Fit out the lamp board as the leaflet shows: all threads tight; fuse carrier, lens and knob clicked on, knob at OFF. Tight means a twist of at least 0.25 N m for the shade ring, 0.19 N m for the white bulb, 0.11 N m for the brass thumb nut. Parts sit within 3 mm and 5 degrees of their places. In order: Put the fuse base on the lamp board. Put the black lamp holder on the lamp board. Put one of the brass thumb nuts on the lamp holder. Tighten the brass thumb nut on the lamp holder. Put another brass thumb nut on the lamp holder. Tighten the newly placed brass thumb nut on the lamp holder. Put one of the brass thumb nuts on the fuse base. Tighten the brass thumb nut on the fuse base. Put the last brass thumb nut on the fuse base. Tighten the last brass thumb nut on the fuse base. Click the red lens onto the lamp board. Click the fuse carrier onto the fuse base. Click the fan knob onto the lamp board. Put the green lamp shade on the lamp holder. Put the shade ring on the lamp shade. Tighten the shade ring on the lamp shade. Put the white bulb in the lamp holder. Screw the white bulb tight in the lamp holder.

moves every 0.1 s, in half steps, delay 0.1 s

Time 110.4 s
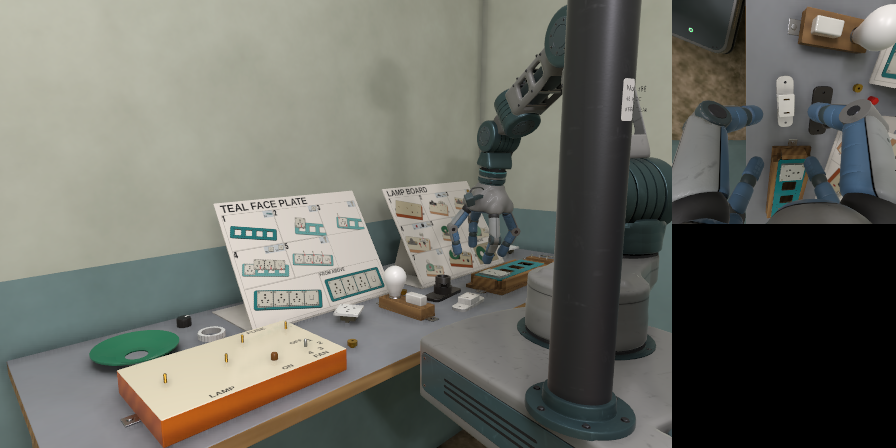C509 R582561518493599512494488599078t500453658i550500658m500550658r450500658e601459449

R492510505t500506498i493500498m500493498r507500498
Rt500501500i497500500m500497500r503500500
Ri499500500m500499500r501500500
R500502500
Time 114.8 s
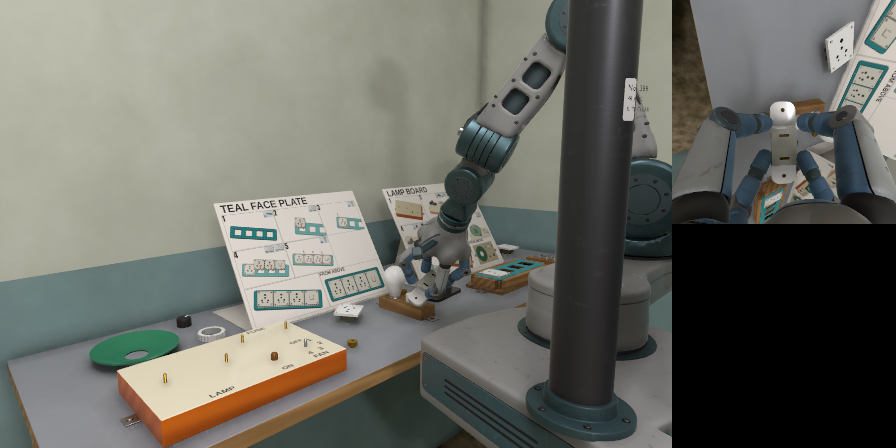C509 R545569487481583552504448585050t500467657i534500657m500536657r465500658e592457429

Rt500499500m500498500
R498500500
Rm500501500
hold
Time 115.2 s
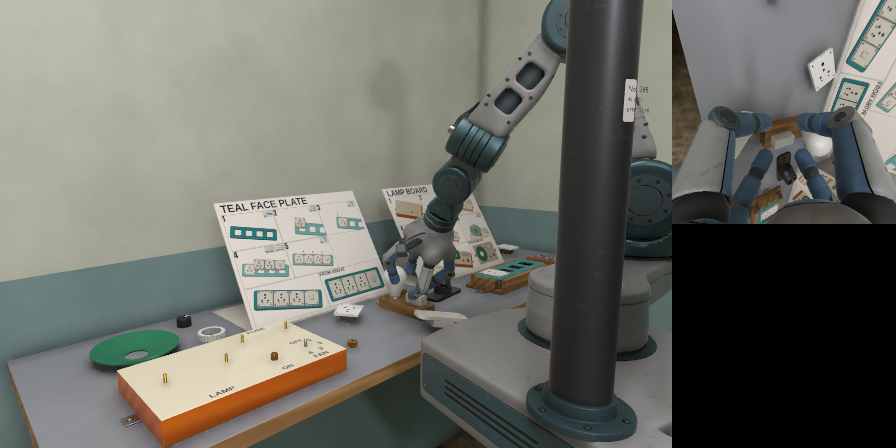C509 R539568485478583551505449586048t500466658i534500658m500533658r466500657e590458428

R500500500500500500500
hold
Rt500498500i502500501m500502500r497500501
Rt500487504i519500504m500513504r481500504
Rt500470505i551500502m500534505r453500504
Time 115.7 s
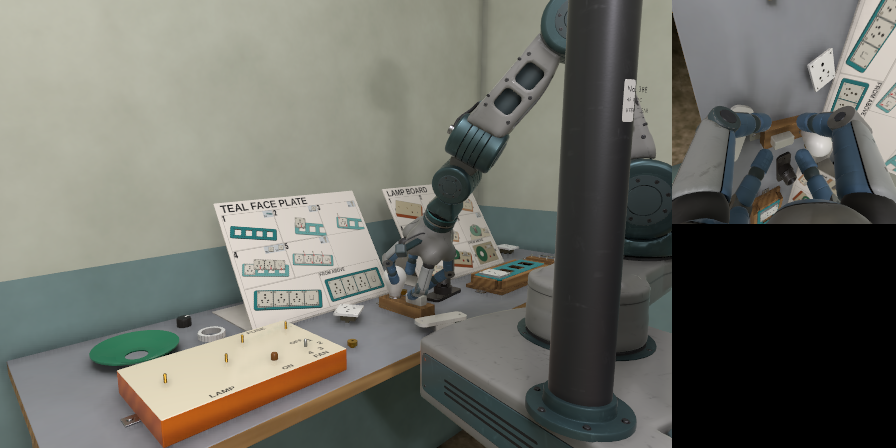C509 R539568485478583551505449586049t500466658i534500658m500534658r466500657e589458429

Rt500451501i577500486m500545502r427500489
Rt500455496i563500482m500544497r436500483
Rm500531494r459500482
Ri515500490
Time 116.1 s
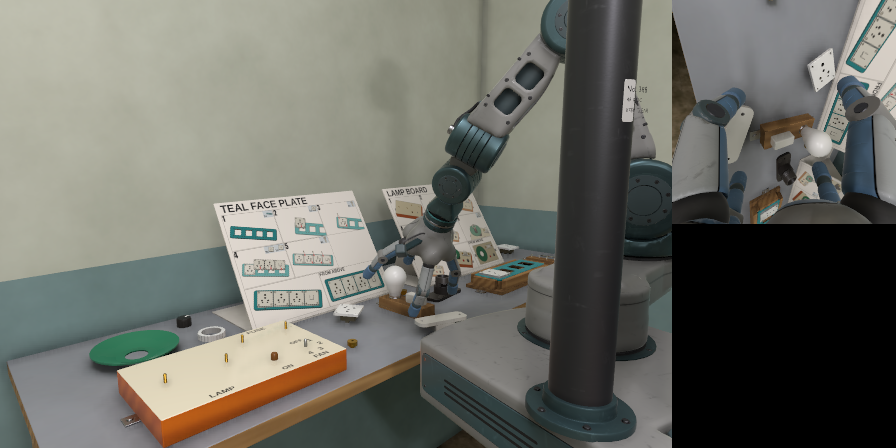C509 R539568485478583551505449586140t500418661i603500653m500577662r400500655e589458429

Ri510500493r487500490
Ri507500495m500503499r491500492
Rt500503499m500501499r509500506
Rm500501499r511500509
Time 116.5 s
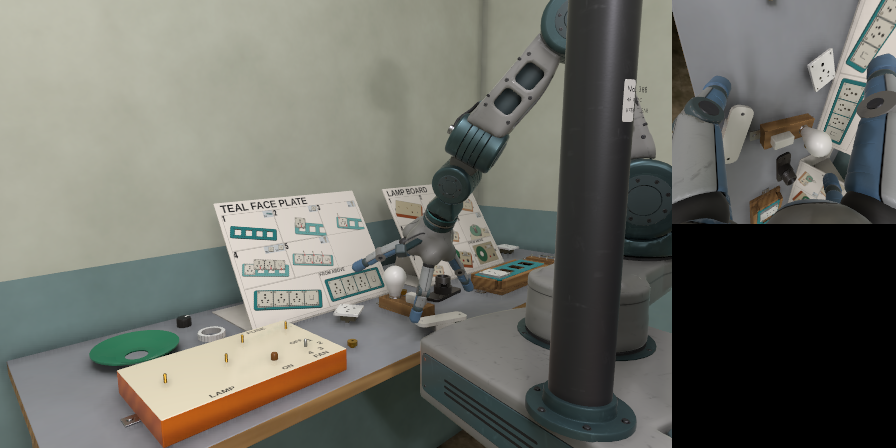C509 R539568485478583551505449586161t500407658i621500641m500593657r379500641e589458429

Rt500505500m500500499r515500511
Rt500509500m500499499r515500509
Rt500510500m500498500r516500509
Rm500496500r516500508
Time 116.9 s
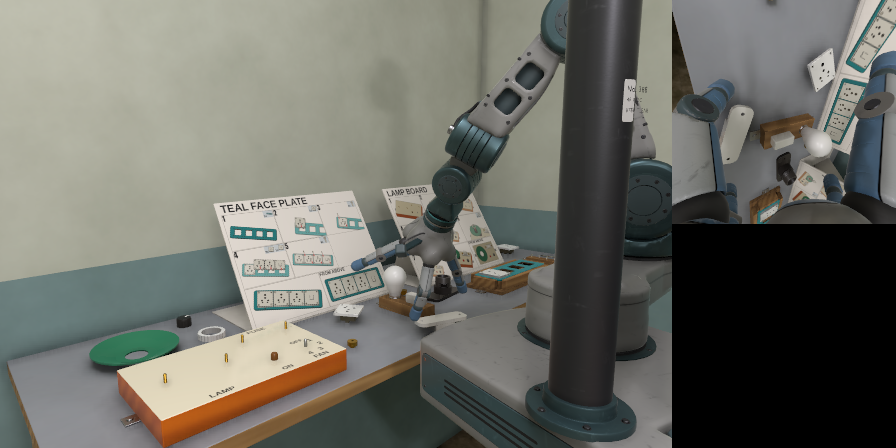C509 R539568485478583551505449586161t500414658i622500640m500593656r394500652e589458429

Rt500503500m500495501r517500507
Rm500495501r517500506
Rm500494501r517500505
Rr517500504
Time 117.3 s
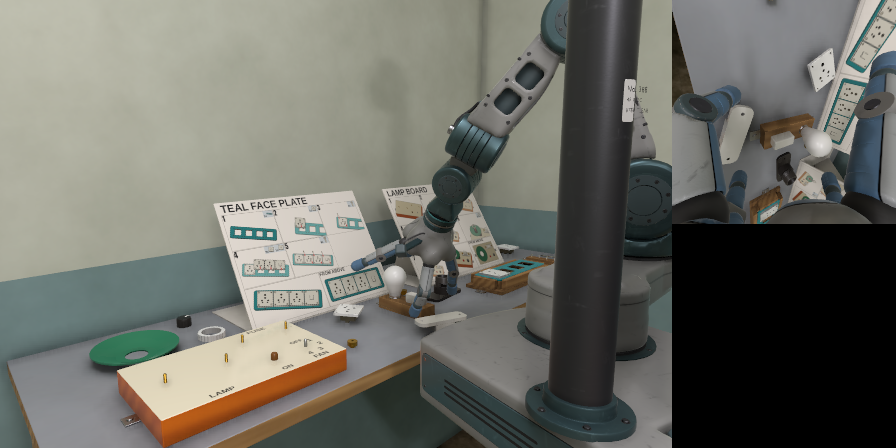C509 R539568485478583551505449586148t500421657i622500640m500588657r414500661e589458429

Rm500495500r518500503
Rm500495500r518500503
Rm500495500r518500502
R502500500502494496500r518500501
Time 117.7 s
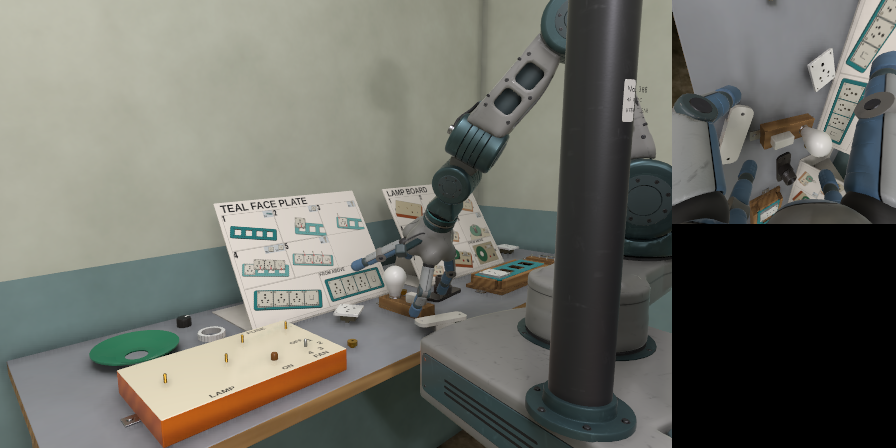C509 R539568485478583551505449586142t500421657i622500640m500582658r434500665e589458429

R508500499505480487500r518500500
R512500499508466479500r518500499
R516502496511456473500r517500498e511500493
R518502496513450469500r517500497e513502489
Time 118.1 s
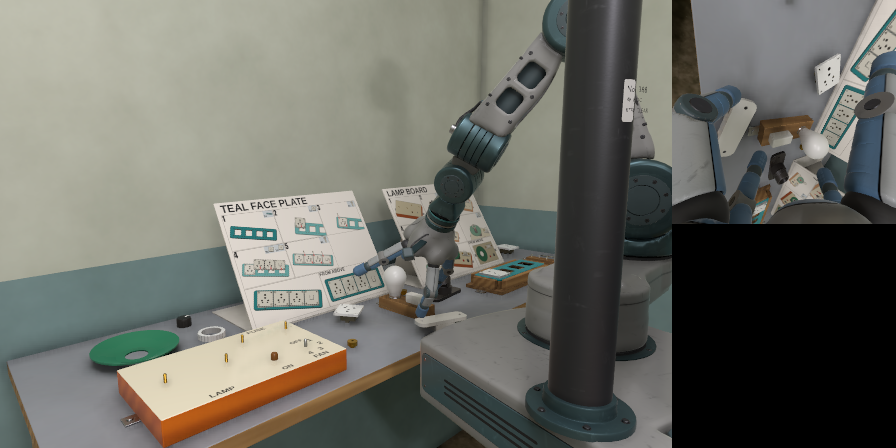C509 R540568484478584550489447584139t500421657i622500640m500579658r455500666e590457429

R522500496515444466500r517500496e517500488
R522502498514438464500r517500495e517500488
R524502498514434460500r516500495e517500490
R524502496516434460500r516500494e515498490
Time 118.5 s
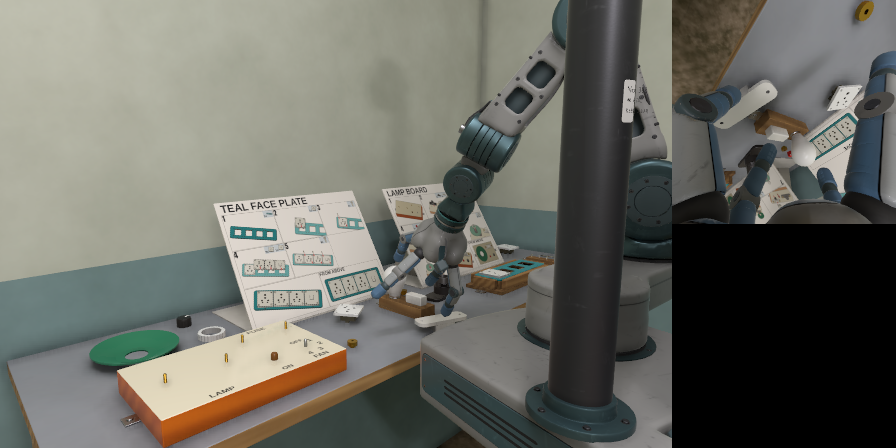C509 R544569484478584550444447564139t500421657i622500640m500579658r476500662e594457426

R524502496516434460500r516500493e515498490
R524502496516434460500r515500492e513500491
R522500496516436460500r515500491e513500491
R520500496516438462500r514500491e511500491
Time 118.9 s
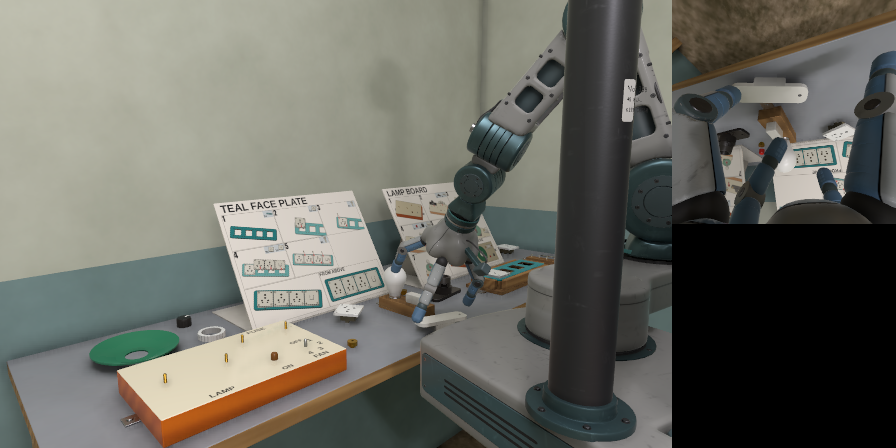C509 R549569483479585549411462527139t500421657i622500640m500579658r492500656e597457424

R518502496515442466500r514500490e509500491
R518502496513450471500r513500489e509500489
R516502498509458473500r511500490e507500493
R512500499508468479500r507500492e505500493
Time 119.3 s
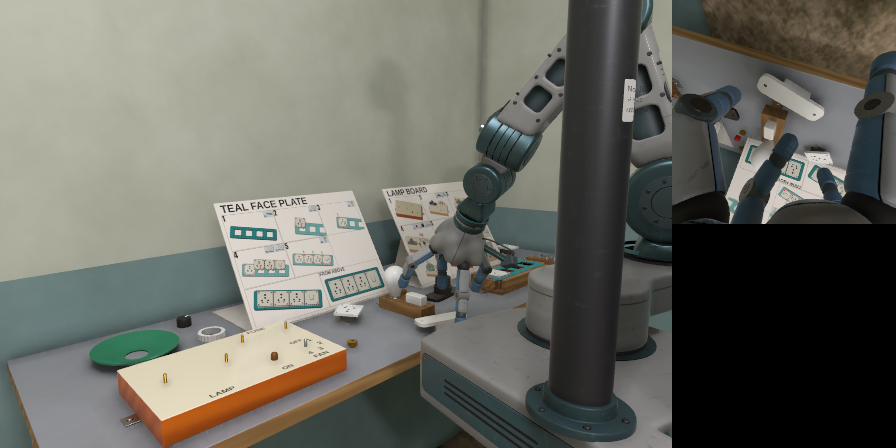C509 R553570482480585549403490477139t500421657i622500640m500579658r511500643e599457422

R506500499505484489500r505500493
Rr503500494
Rr503500494
Rr502500494
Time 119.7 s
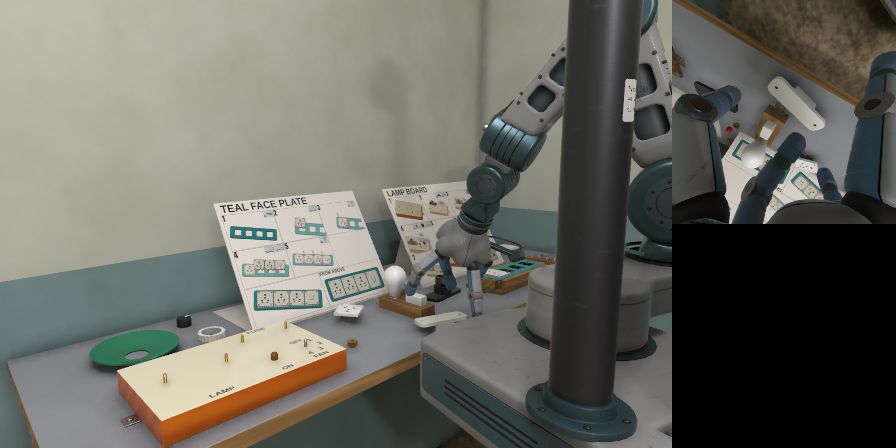C509 R555570481481585550407501463139t500421657i622500640m500579658r519500634e600457421

R500508502r501500497
R499530508500498500500r501500497
R497552510r501500497
R497558508
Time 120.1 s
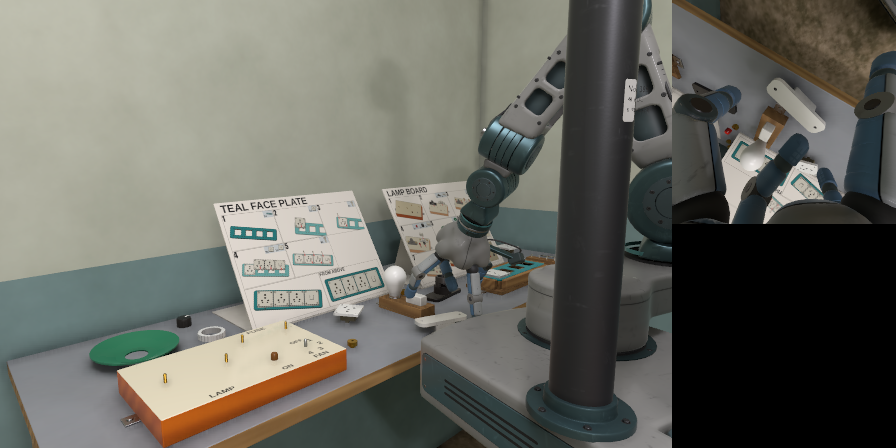C509 R555572482480585549407501462139t500421657i622500640m500579658r521500629e597458423

R498554504r501500497
R500544502r501500497
R500534500r501500497
R500526500r501500497
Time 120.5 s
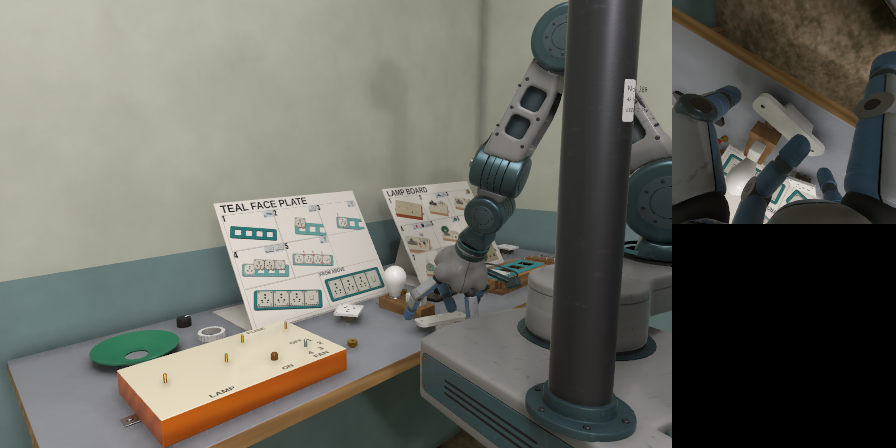C509 R555584484480585549407501462139t500421657i622500640m500579658r522500625e588463431

R500520500r501500497
R500510500498500500500r501500497
Rr501500497
Rr501500497
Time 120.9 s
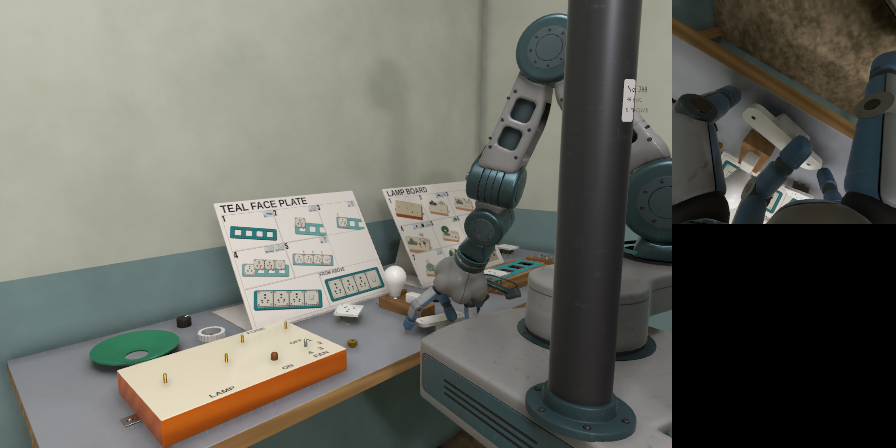C509 R554588484480585549407500462139t500421657i622500640m500579658r523500622e584466433

Rr501500497
Rt500511501m500492501
Rr500500497
Rt500510501m500492501
Rt500507500m500494501r500500497
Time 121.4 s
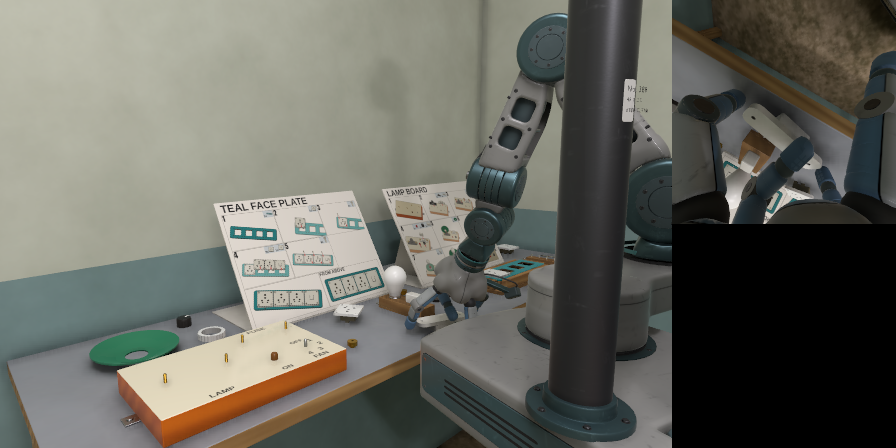C509 R554588484480585549407500462126t500429658i622500640m500574658r524500618e585466433

Rt500506499m500495500r500500497
Rr500500497
Rt500505499m500497500r500500497
Rt500505499m500497500r500500497
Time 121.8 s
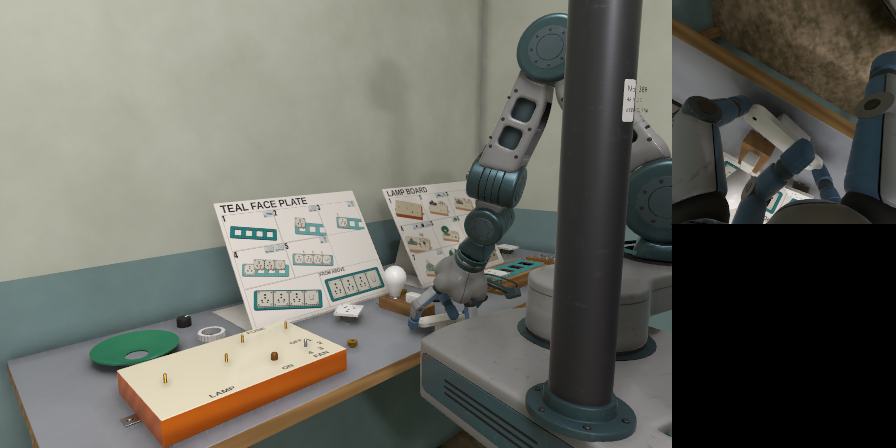C509 R554588484480585549407500462113t500436658i622500640m500568659r524500614e585466433

R500500500t500506499r500500497
Rr500500497
Rm500495500r500500497
Rt500502501m500494500r500500497
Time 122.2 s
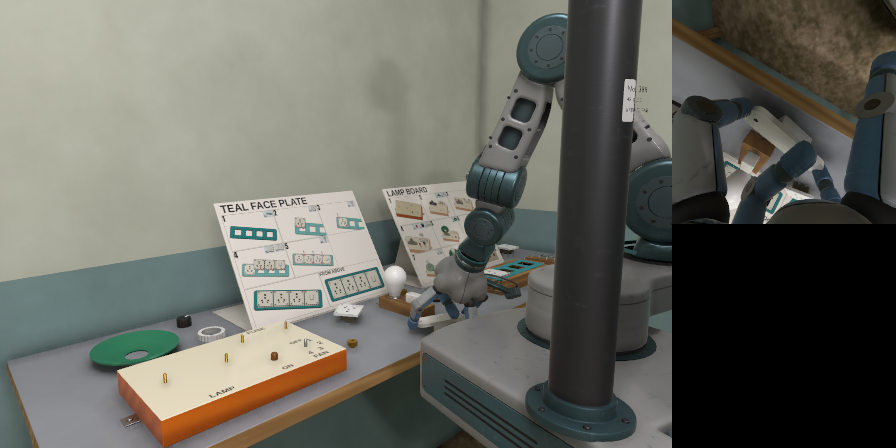C509 R555588484480585549407500462111t500440657i622500640m500569658r524500610e585466433

Rt500500501m500492500r500500497
R500498500
R500494500
R500488500
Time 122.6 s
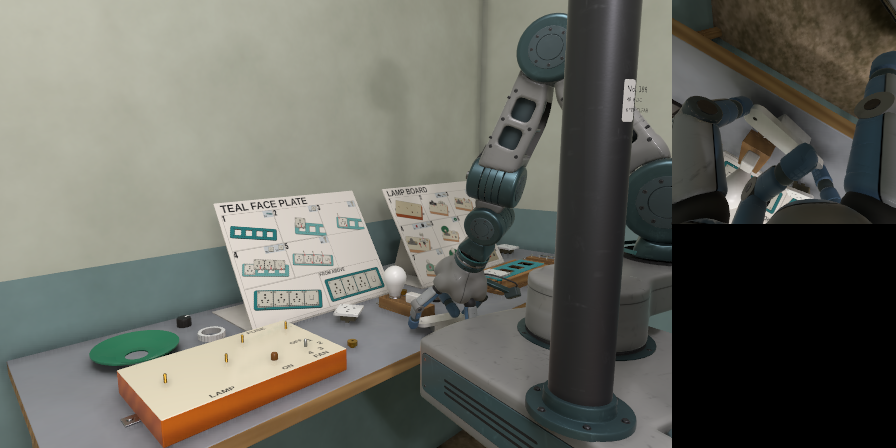C509 R554588484480585549407500462111t500437658i622500640m500567658r524500607e585466433

R500478500
R496468498500500502500
R489460495498504504500
R483460492495510511500
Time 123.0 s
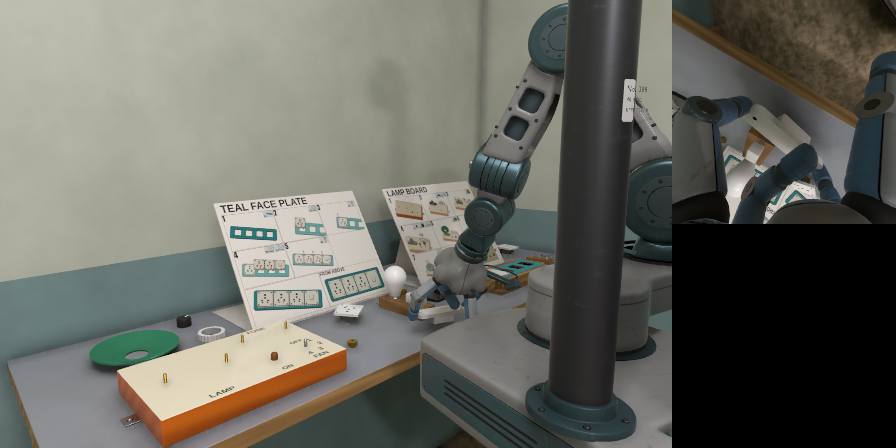C509 R554583483479585549407499462111t500437658i622500640m500567658r524500607e588463431

R477468490488522521500e532488477
R475478491483532530500e524496483
R473484489481536532500e515498490
R473490491479536532500e512500495
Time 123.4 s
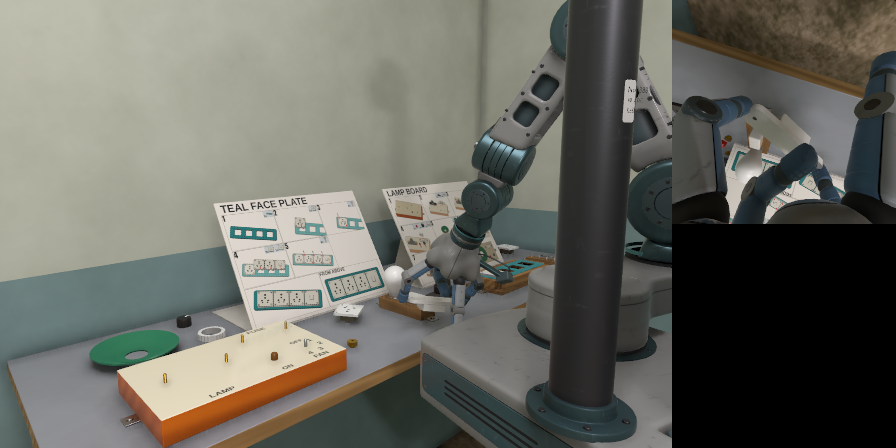C509 R549577481474585545404480481111t500437658i622500640m500567658r524500607e594460426

R475496491479536530500
R477498488479536528500
R475498489479538528500
R475498491479538528500
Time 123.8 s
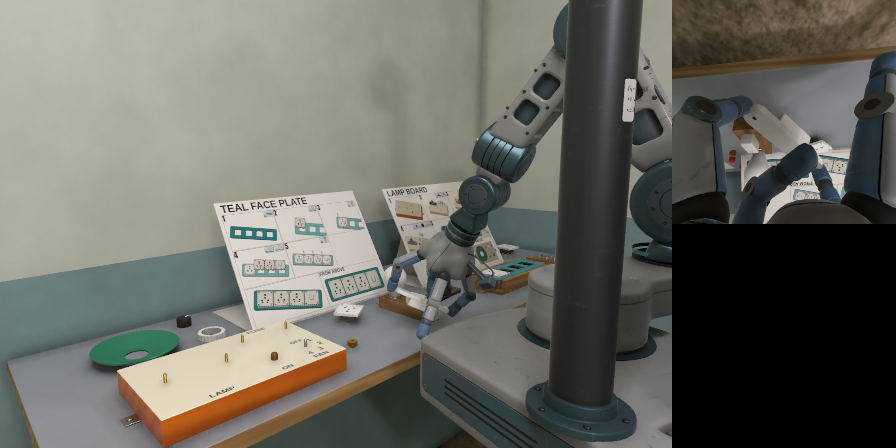C509 R543576479467585540410459512111t500437658i622500640m500566658r524500607e595461426

R477498490479536526500
R477500490477536527500
R477500492477536527500
R479500492475536529500
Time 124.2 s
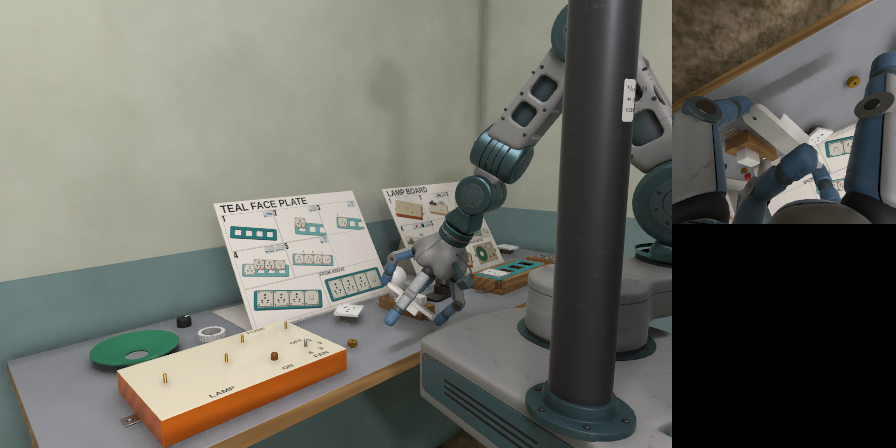C509 R538576477460584537427447543111t500437658i622500640m500566658r524500607e595461426

R481498490473534529500
R479498492473532529500
R479500492473530529500
R481502492471528529500
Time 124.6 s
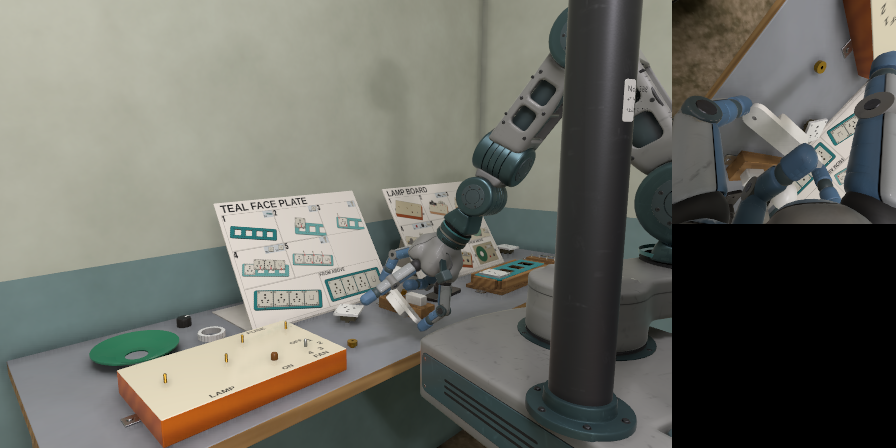C509 R533576475451581532454445570111t500437658i622500640m500566658r524500607e595463427

R481502492469528529500
R481504492467526530500
R481506492465522532500
R483510492465520532500
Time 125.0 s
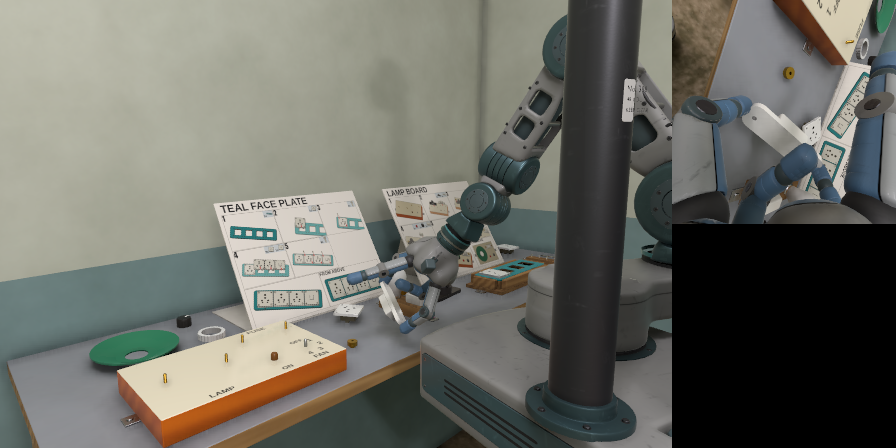C509 R528576473440576524481457588111t500437658i622500640m500566658r524500607e595465432

R483514494463520532500
R483516494463518530500
R487522495461516530500
R492526497465512528500
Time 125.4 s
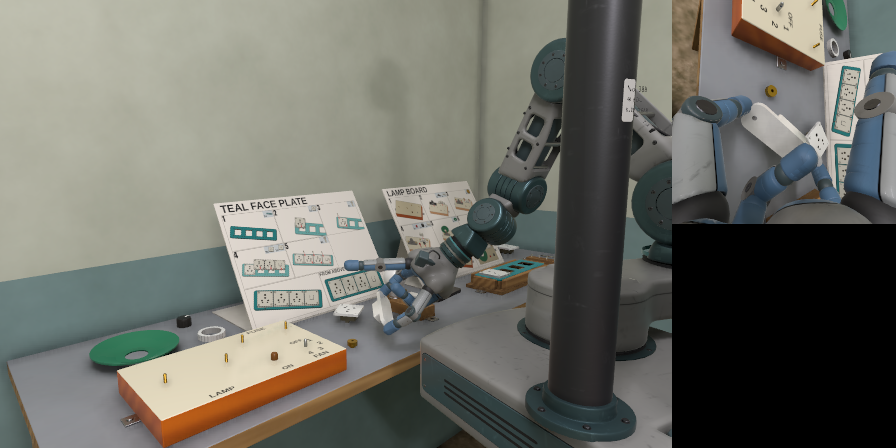C509 R525579471428568516500478597111t500437658i622500640m500566658r524500607e596472442

R494532499472510521500
R496532498483506514500
R498524498493502507500
R502514500
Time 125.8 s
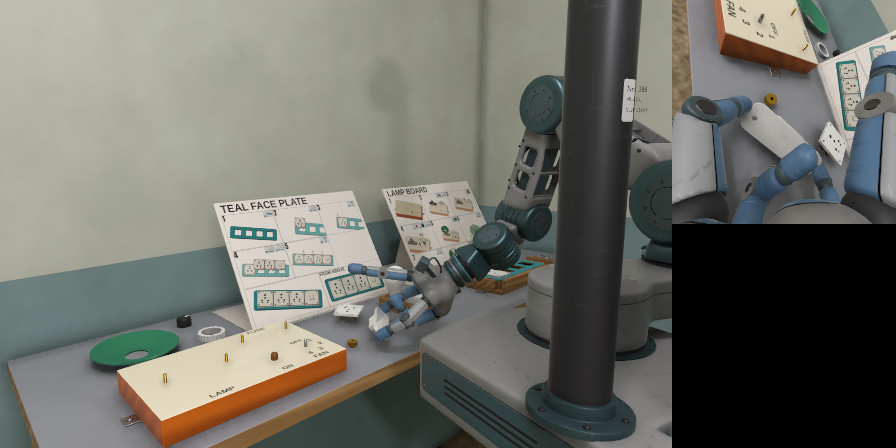C509 R523585471419558509510499599111t500437658i622500640m500566658r524500607e596484454

hold
hold
R500500500
hold
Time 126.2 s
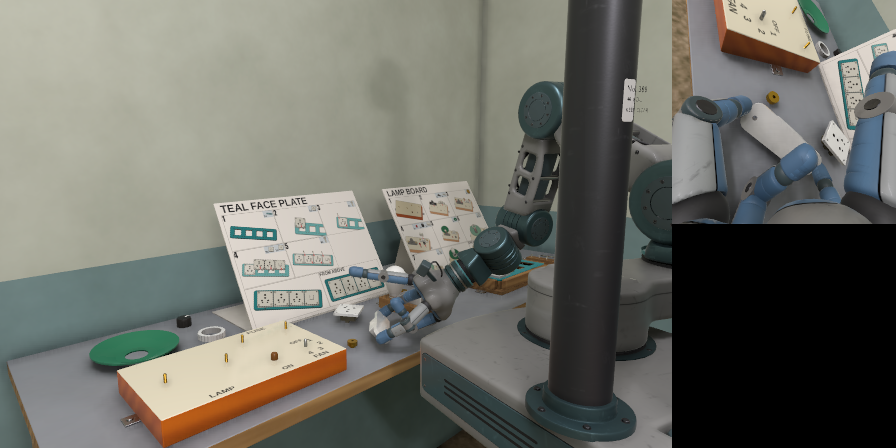C509 R523587471419557508510500599111t500437658i622500640m500566658r524500607e596486455

R496500500
R490500501
R486500499
R486502499
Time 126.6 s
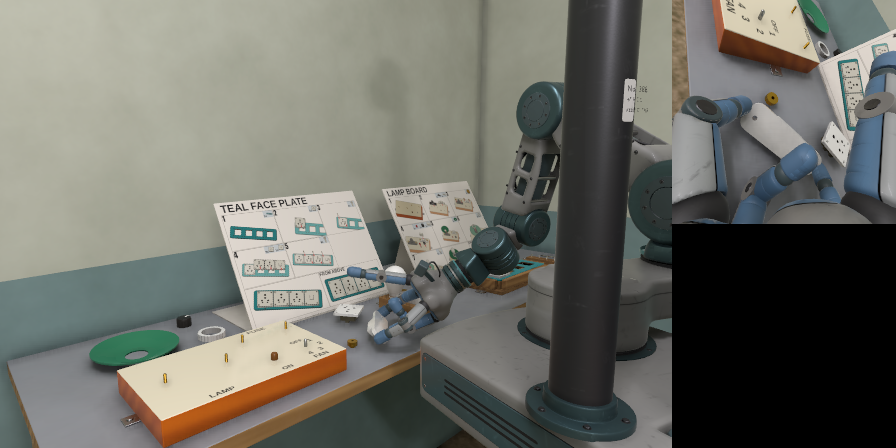C509 R522587471419557508510500599111t500437658i622500640m500566658r524500607e595486455

R490504501
R496504500
R502502500
R508502499500500498500
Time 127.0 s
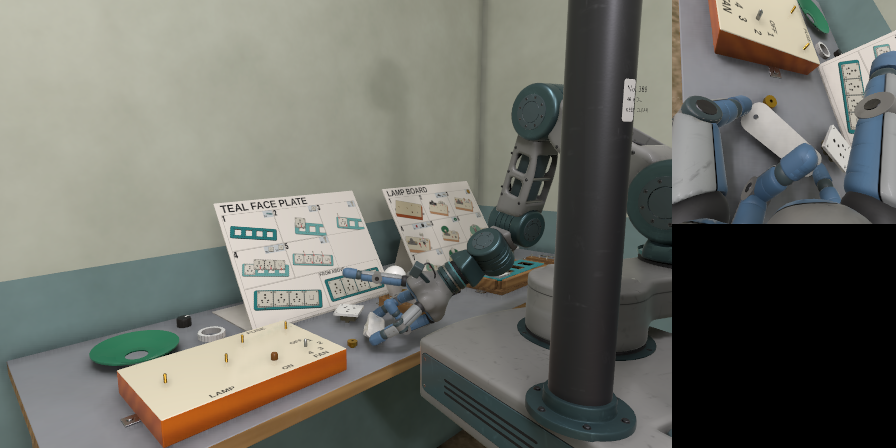C509 R520587471419557508510500600111t500437658i622500640m500566658r524500607e593486456

R510502499500500496500
R510502499499500492500
R510504499499500490500
R510504499499500488500
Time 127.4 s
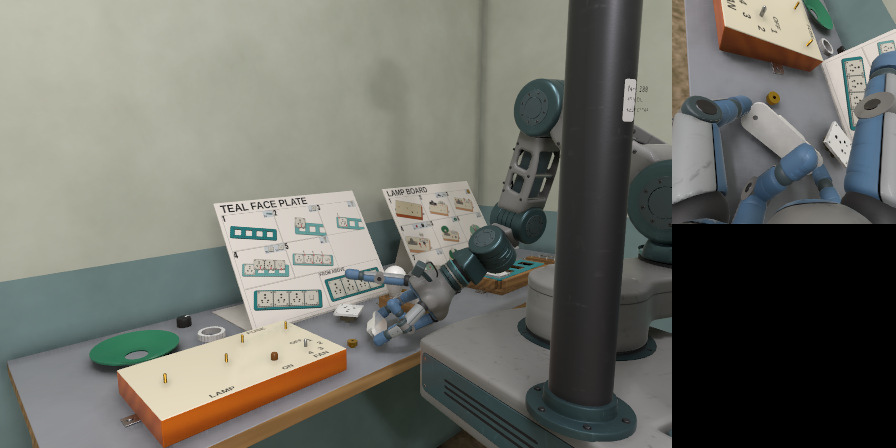C509 R522588471420560508510500599111t500437658i622500640m500566658r524500607e594485455

R508504499499500486500
R506504499498500484500
R504504500499500486500
hold
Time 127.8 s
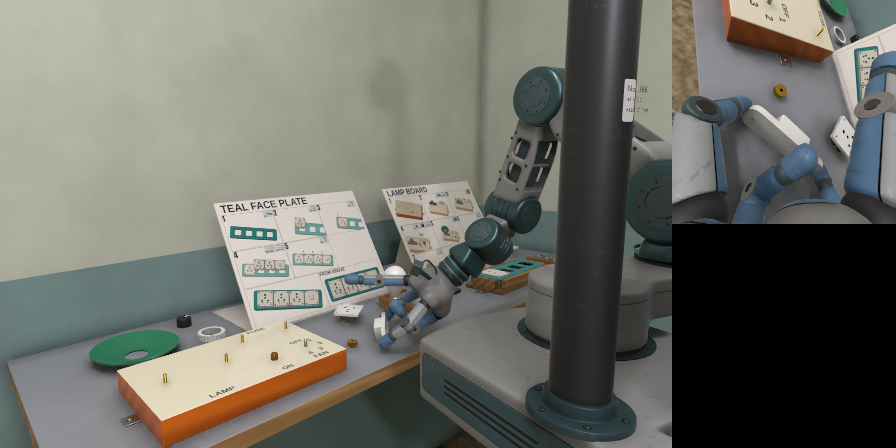C509 R524589471427568507510500599111t500437658i622500640m500566658r524500607e593480453

hold
hold
R502500500
R504500500
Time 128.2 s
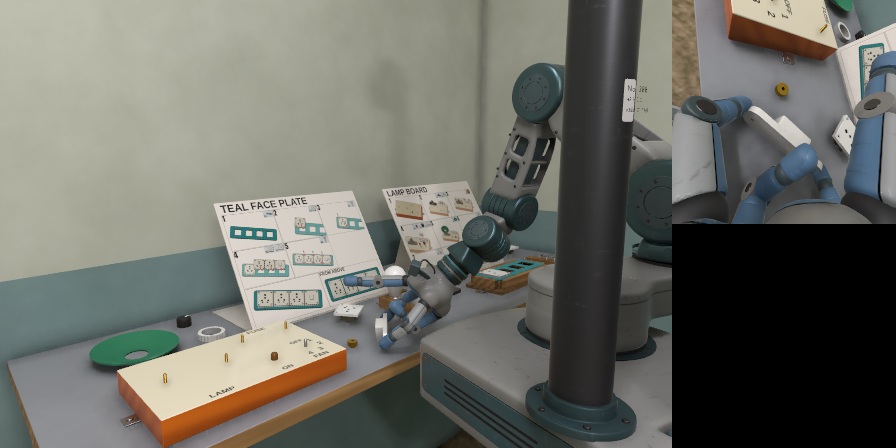C509 R524589471428570507510500600111t500437658i622500640m500566658r524500607e592479452

R506500499
R508500499
R508500499
R508500499
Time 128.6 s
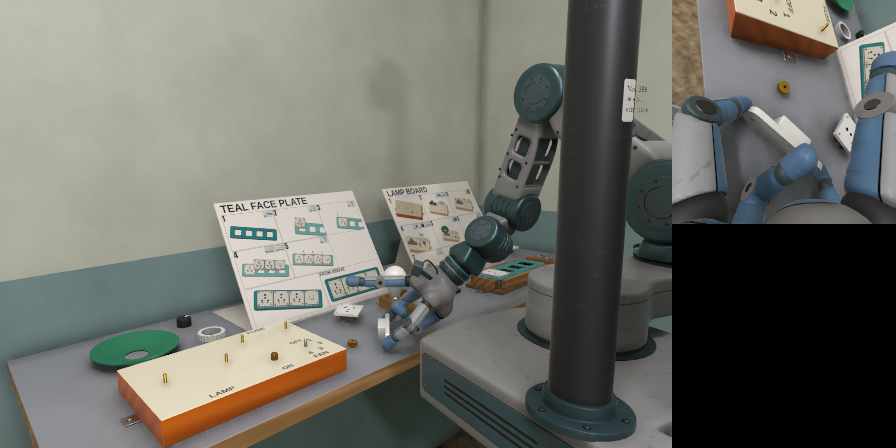C509 R525589470428569507510500599111t500437658i622500640m500566658r524500607e593479452

R508500499
R510500499
R510502499
R508504499
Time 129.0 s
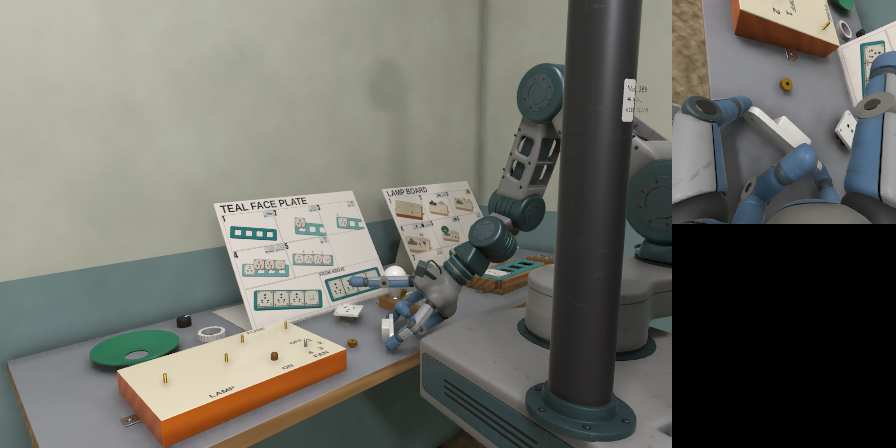C509 R527589470428569507510500600111t500437658i622500640m500566658r524500607e594479452

R508504499
R508504499
R508506499
R506506499
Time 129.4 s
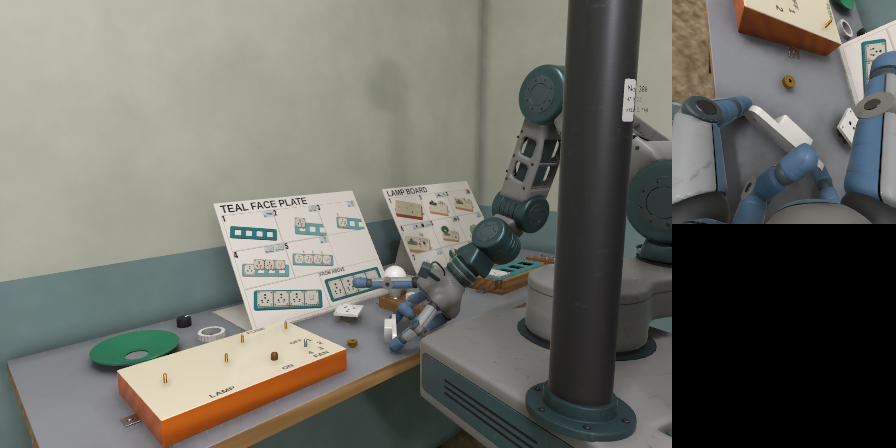C509 R529590470428569507510500600111t500437658i622500640m500566658r524500607e595480452

hold
hold
R500502500
hold
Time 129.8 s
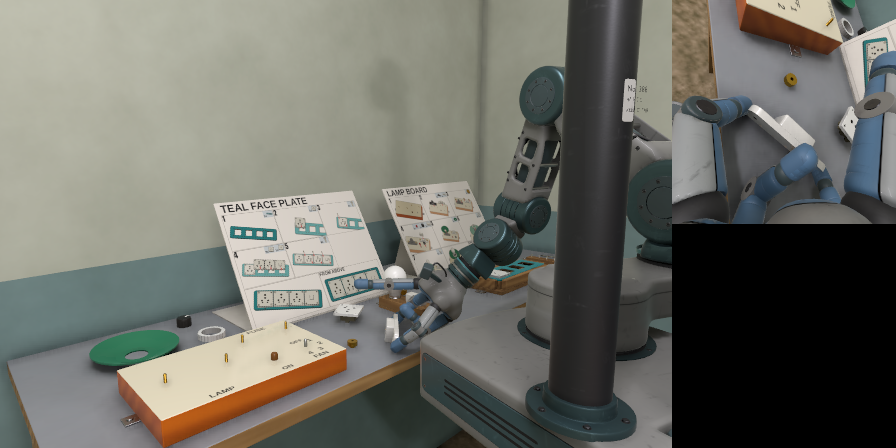C509 R529590470428569507510500599111t500437658i622500640m500566658r524500607e595480453

hold
R504502500
R506502499
R508502501
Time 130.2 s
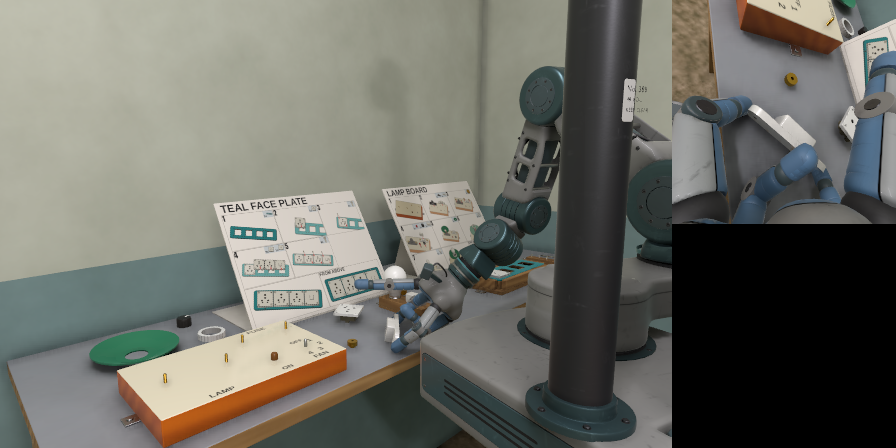C509 R530591470428569507510500599111t500437658i622500640m500566658r524500607e596480453

R506500501
R506500499
R506500499
R508500499
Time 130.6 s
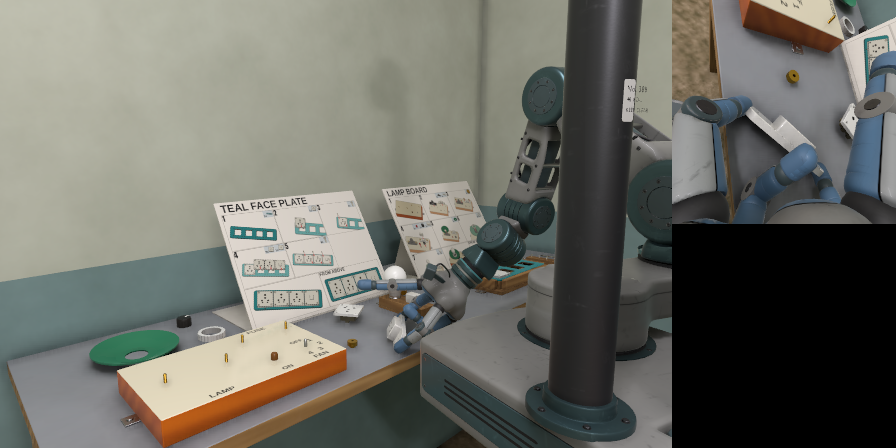C509 R531591470428569507510500599111t500437658i622500640m500566658r524500607e597480453

R506502499e507504491
Re505506491
hold
hold
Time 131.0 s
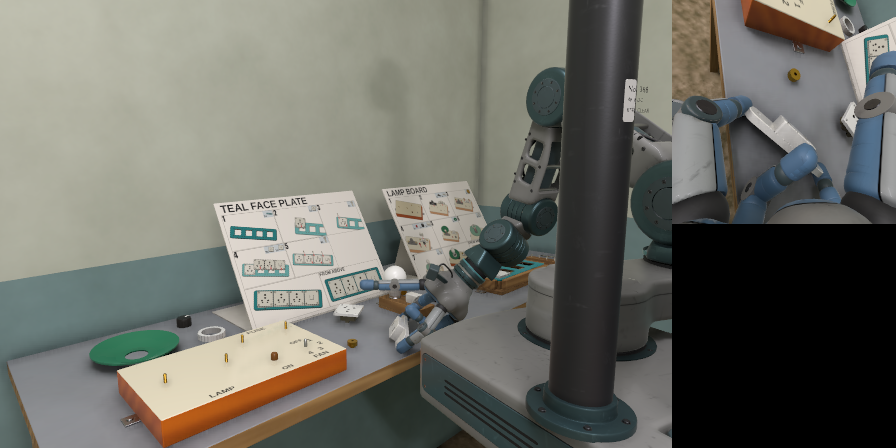C509 R532591470428569507510500599111t500437658i622500640m500566658r524500607e598481452

R504502500t500502500m500496500r500500497
R506500499t500503500
R506500499t500505500m500495500r500500497
R506500499t500506499r500500497
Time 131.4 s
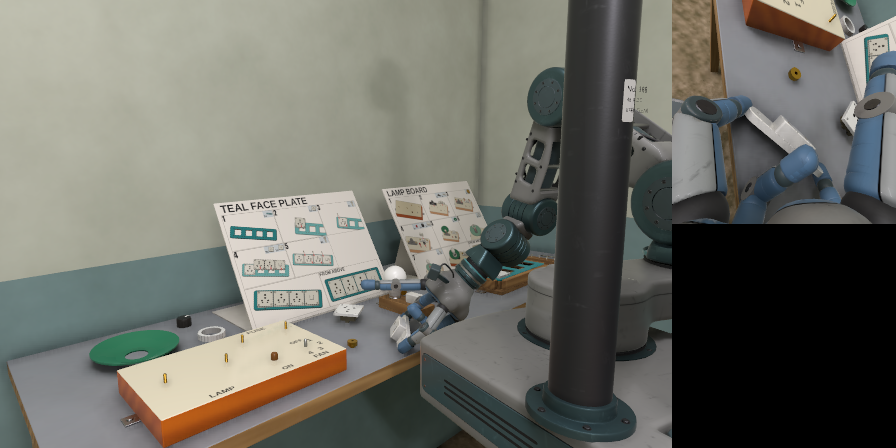C509 R533591470428569507510500599111t500437658i622500640m500566658r524500605e598481452

Rt500507499m500494500r500500497
Rt500507499m500493500r500500497
Rm500492500r500500497
hold
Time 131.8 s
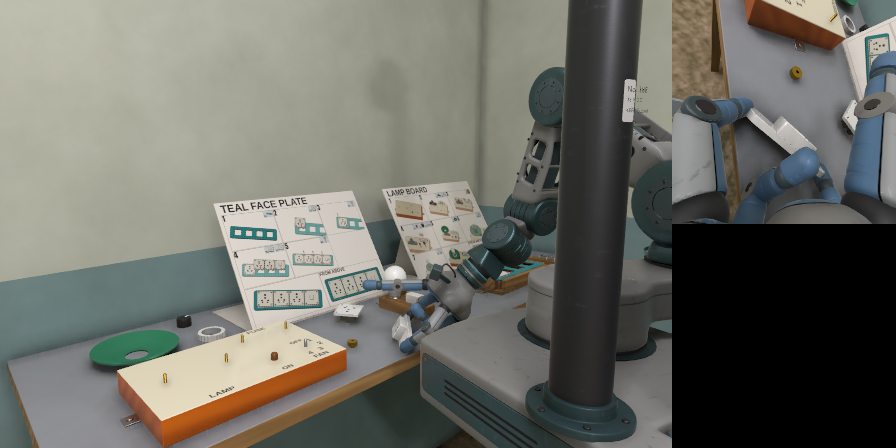C509 R534591470428569507510500600110t500439657i622500640m500567658r524500602e599481452

Rt500489500m500506500r500500497
Rt500487499m500508499
Rt500486499m500508499
Rt500491499m500506499
